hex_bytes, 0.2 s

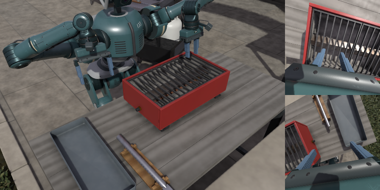R -184 538 792, 15 95 -27, -88 1 -47, 110. L 226 578 1038, 10 99 -13, -78 -1 -62, 46. Base. Camera 799, -1 62 78, 100 2 0

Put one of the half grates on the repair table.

80080080080080080000080C7F789D80877A80093D800800800
